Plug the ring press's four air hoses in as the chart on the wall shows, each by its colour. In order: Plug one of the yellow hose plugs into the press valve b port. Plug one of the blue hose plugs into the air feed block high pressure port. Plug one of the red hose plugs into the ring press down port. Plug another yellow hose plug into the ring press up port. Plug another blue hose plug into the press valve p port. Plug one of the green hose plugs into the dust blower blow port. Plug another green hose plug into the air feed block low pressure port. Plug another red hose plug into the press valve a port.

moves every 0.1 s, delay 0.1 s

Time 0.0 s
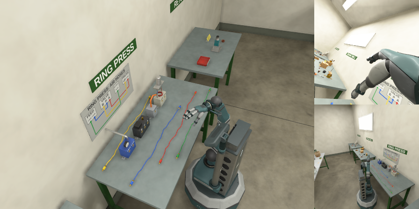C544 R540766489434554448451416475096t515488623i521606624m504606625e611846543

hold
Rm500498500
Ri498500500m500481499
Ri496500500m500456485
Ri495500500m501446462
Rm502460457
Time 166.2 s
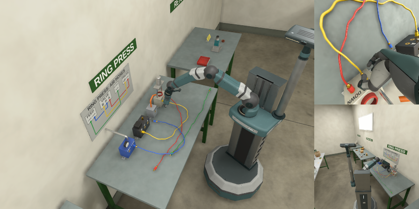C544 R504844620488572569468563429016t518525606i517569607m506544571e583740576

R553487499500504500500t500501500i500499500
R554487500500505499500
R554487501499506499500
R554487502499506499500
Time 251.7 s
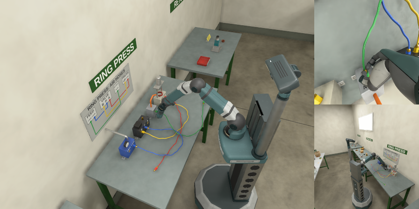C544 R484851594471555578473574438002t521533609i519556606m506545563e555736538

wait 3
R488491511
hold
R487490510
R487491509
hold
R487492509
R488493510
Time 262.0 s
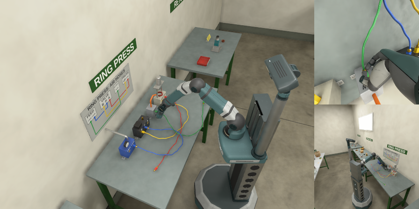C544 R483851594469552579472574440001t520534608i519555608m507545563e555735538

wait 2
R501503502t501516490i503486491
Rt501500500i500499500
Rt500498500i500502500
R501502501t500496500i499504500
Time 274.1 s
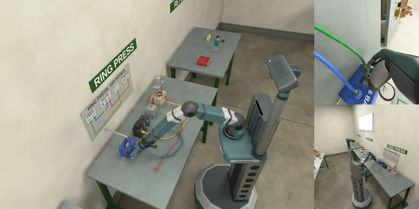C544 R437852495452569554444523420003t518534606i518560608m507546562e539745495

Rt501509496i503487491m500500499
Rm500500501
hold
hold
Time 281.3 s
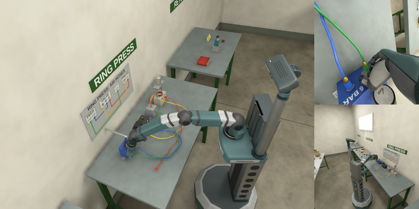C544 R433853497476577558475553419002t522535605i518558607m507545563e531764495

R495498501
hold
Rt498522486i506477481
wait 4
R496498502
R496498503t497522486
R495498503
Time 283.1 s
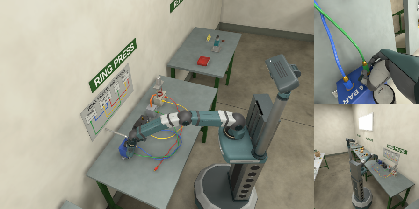C544 R432853497475577559475553419001t523535605i519559607m507545563e531764495

hold
R497499501t499518489i503481488
R499499500t499506497i501493497
R500499499t500499500i500501500
Rt500497500i499503500
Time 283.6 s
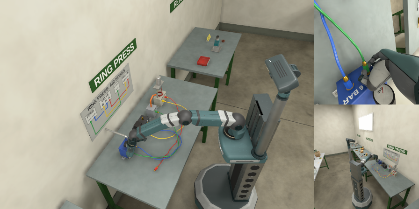C544 R433852497475577558475553419002t523535605i519559608m507545563e532764495

R499500500t500495500i499504499
R499500499t497492501i499506500m500500502
R502500498499502501500t495493501m500499509
R506500496498503503500t496497501m500499508
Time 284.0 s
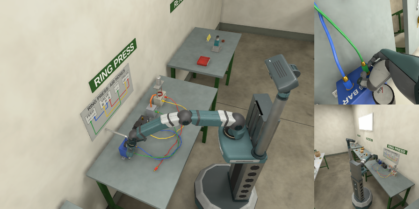C544 R432852497475577558474553419012t521528606i518565607m507545564e532763495

R509499495498505504500t497500500m500500508
R511499494497505505500m500500504
R510500495497505505500t499501500
R509500496497505504500
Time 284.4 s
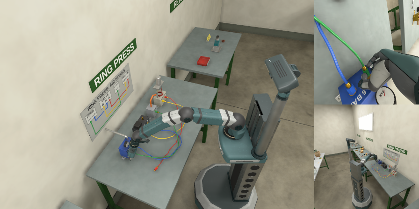C544 R436852495474578557466548419014t518527606i518567608m507544574e534756494

R505500498
hold
R500500500500500500500
Rt500505500i500495500
hold
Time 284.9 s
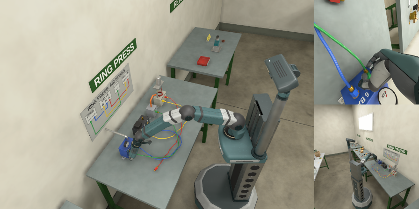C544 R438852494474578557462546420013t517527606i518567608m507544574e535752494

Ri500495500
Ri500495500
Rt500498500i501495500
Rt500496500i501495500
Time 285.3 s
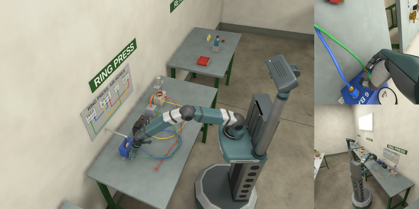C544 R438852494474578557462546420005t517531606i518560608m507544574e535752494

Ri501495500
Rt500499500i500499500
Rt501508497i501495496m500500499
Rt502517493i503487491m500500497
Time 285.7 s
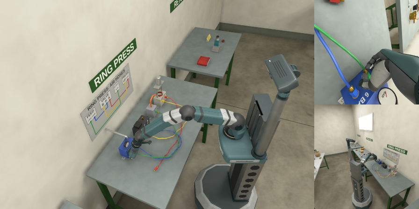C544 R438852494474578557462546420006t517529606i519557608m507544574e535752494

Rt503525486i505479483
Rt503526484i506475480m500500497
Rt503528481i506474479m500500497
Rm500500497
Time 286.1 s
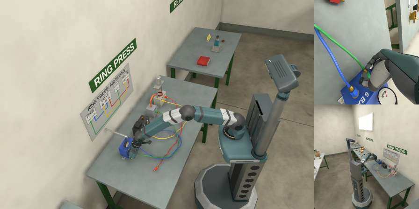C544 R438852494474578557462546420004t519531608i519557608m507544570e535752494

Rt503529477i506475480m500500497
Rt502529477m500500497
hold
Rt502529476i506476481m500500497
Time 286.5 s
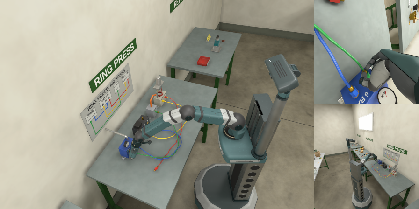C544 R438852494474578557462546420004t519531610i519556608m507544566e535752494

hold
hold
Rm500501498
R499500501
R498500501
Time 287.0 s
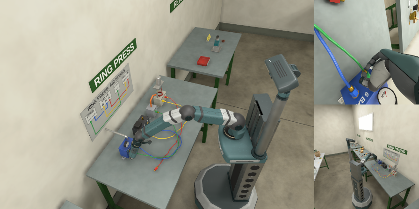C544 R438852494474578557462546420004t519531610i519556608m507544563e535752494

R496499501
R496499502
Rt500529474i505477483
hold
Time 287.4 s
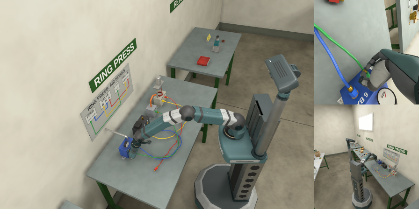C544 R437852494475578557462546420004t521531610i519555607m507545562e535753494

Ri505477485
hold
R498499501t499518489i502487494
R499500500t500499500i500499500
R500500500t500498500i500502500
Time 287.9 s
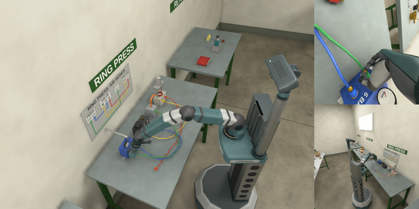C544 R437852494474578557462546420003t521532610i519556607m507545562e535753494

R500500500500500500500t500495499i499504499
Rt499491498i499511500m500499503
Rt498494498m500499507
R500500499t497499498i499506501m500499508
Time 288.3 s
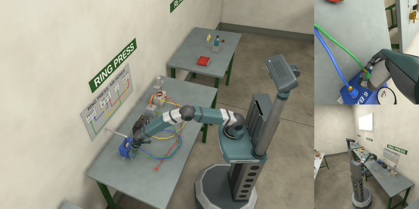C544 R437852494474578557462546420011t521526609i518561607m507544563e535752494

Rt497503499m499500506
Rt498503499m499500505
hold
R500500501m500500502
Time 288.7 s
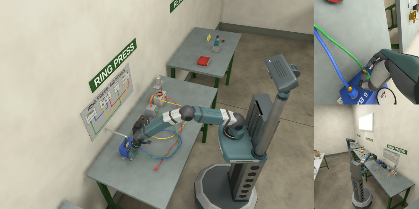C544 R437852494474578557462546420014t517526607i517567608m506543572e535752494

R501501501
R504502502
Rt500505500i500495500
R502500501
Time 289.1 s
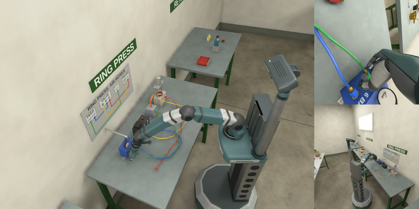C544 R438852494474578557462546420013t517527607i517567608m506543574e535752494

Ri500495500
Rt500502500i500495500
Rt500502500i500495500
Ri501495500
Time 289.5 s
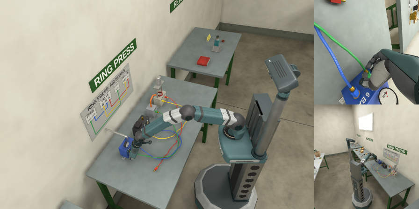C544 R438852494474578557462546420006t517532607i518561608m506543574e535752494

Rt501503500i501495500
Rt501504500i501495500
Rt501504497i501496497
Rt502514491i503487490m500500498
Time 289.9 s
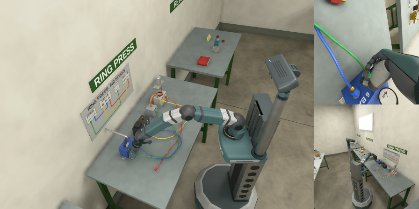C544 R438852494474578557462546420001t518534607i519556609m506543574e535752494

Rt503523484i505479482m500500497
Rt504526482i506476480m500500497
Rt503524484i505477483m500500497
Rt502521487i504480486m500500497
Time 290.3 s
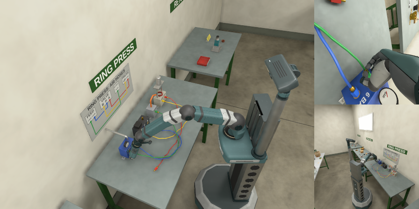C544 R438852494474578557462546420001t518534606i519556608m506543571e535752494

Rt502517490i504483489m500500497
Rt501513492i502487491m500500497
Rm500500497
hold
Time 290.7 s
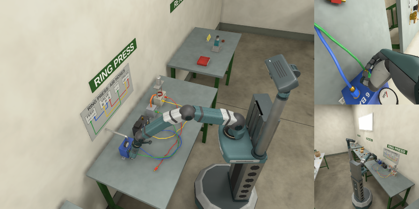C544 R438852494474578557462546420001t518534607i519556609m506544567e535752494

Rm500500497
Rt502516491i502484489
Rt502519489i502482487m500501498
R499500500t502518489
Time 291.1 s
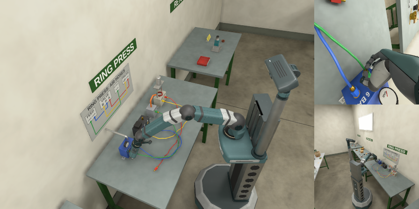C544 R438852494474578557462546420000t518534606i520556609m506544564e535752494

R497499501t502514492i503485490m500501499
R496498501
R496498501t502517490i504483488
Rt502520488i504480485
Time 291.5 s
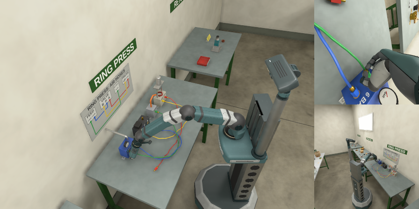C544 R438852494475578557462546420001t518534607i519556609m506545563e535752494

Rt502522486i505478483
R497499502t503525483i506477480
Rt503527481i506475478
hold
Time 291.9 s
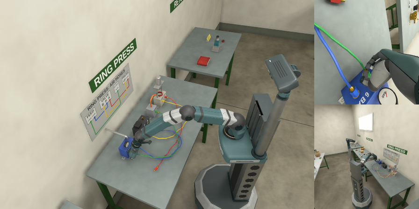C544 R438852494475578557462546420001t518534607i519556609m506545562e535752494

hold
hold
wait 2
R495496502
R492493502
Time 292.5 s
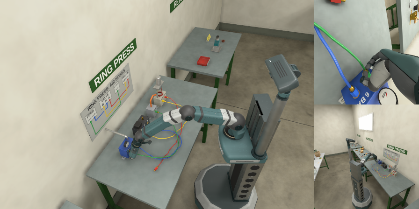C544 R438852494474578557462546420001t518534607i519556609m506545562e535752494

R490493503
R490494504t503528479i506474478
hold
hold
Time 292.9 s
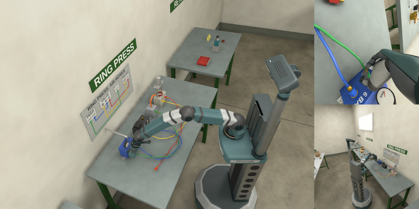C544 R437851494475578557463547420001t520534607i519556608m506545562e535753494

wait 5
R491495506
R491495508
R489495509
hold
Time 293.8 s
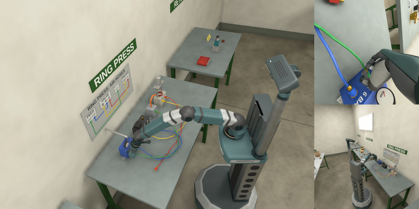C544 R437851494475578557463547420001t520535607i519556608m506545562e535753494

R489495508
R489494508
R489494508500501502500
hold
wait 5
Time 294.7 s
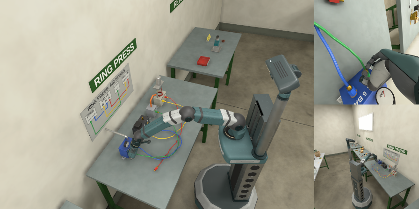C544 R437851494475578557464547420001t520535607i519556608m506545562e535754494

R488495510
R487494512500501501500
hold
hold
hold
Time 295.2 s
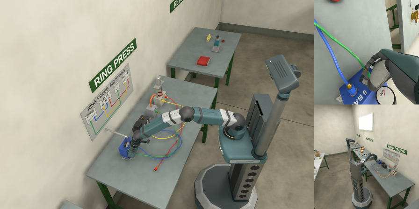C544 R436852495476578557464548420001t520535607i519557608m506545562e534755494

R494495508
R498497506
R501500503499501502500
R503502500
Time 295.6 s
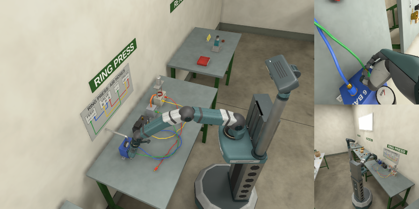C544 R436852495475578557464547420000t520536607i519557608m506545562e534754494

R503503500
R503502500
R502502500
R502502500
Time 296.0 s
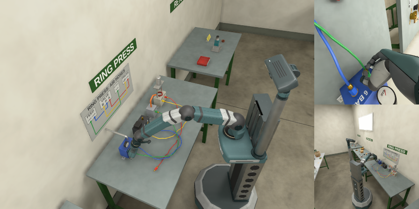C544 R437852495474578557462546420000t519535607i519557609m506545562e535753494

hold
hold
R501502500t503526482i506475480m500500501
R500502501t501513490i503488490m500499505
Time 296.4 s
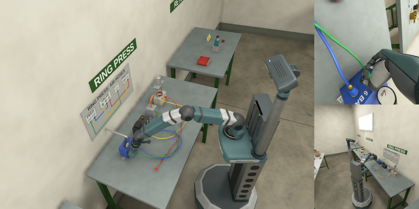C544 R437852495474578557462546420000t519535607i519557609m506545562e535753494

Rt499499497i500505497m500498508
R501500500t499491499i499511499m500499506
R504493494t499490500i499512500
R507485489500498501500t499492501i499508501m500500502
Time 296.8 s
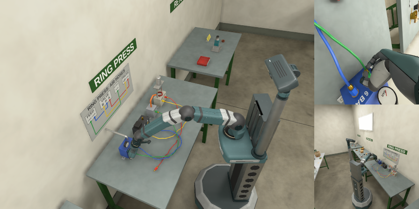C544 R437852495475578557463546420004t518532606i518561607m506543569e535753494

R512480484500497500500t500498500i500502500m500500504
R518481481499498500500
R526489480496504501500t500501500i500499500
R533497482493511502500
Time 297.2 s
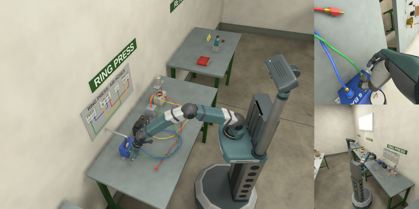C544 R442846489472578556465546418015t517525606i518568607m506543573e539745492

R531501486489518502500
R526503490487523502500
R521504492486525503500
R519504493485525503500
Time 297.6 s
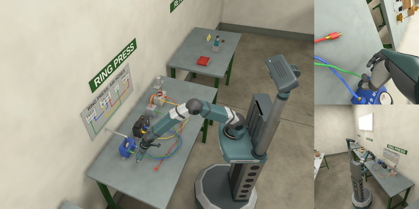C544 R454845483482585550445533423014t517526606i517567607m506543574e545735490

R518503494485525503500
R517504495485524502500
R517504496484524502500
R517504496484524503500
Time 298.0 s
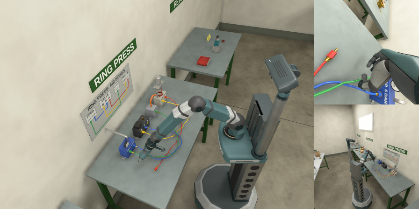C544 R463847480494594534420516442014t517526606i517567607m506543574e548730490

R516504496484524503500
R516504497483523503500
R516504497483523503500
R517505497483523502500
